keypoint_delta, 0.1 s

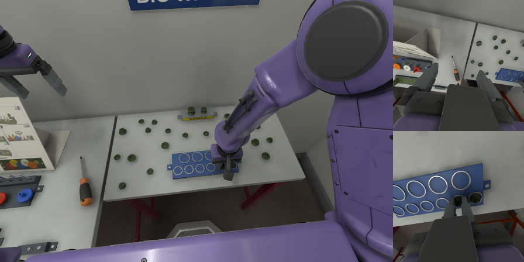R 95 602 249, 0 100 0, 99 0 11, 18. L -431 344 360, 0 100 0, 99 0 10, 94. Base. Head -6 57. Camera 636, 0 84 55, 100 0 0

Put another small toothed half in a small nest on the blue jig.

R500502500485499499515499502 L500500500 B500500500 E500500
